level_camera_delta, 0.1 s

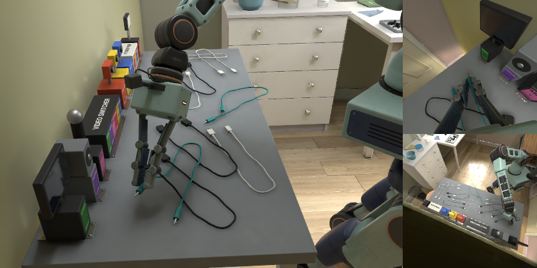R -117 437 573, -23 82 -53, -92 0 40, 10. Base. Camera 1313, -1 51 86, 100 2 0

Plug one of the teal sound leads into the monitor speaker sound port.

R497499505500518500490
